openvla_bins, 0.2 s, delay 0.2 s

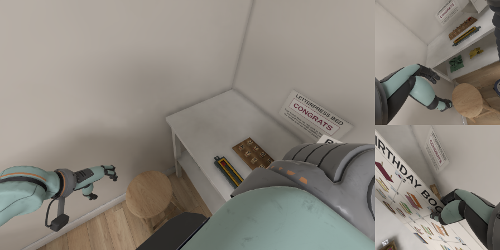R 531 156 393, -24 83 50, 55 -31 78, 0, tips 13 36 103, 18 46 104, 3 46 105. L -243 180 489, -1 65 76, -56 62 -54, 53, tips 13 -7 104, 18 -72 106, 3 -72 105. Base. Head -40 49. Camera 1522, 1 -65 -76

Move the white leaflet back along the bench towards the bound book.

141 149 110 127 139 138 0 128 128 128 128 128 128 128 128 128 128 128 128 128 128 128 169 128 128 128 128 128 128 128 128 128 128 128 128 128 128
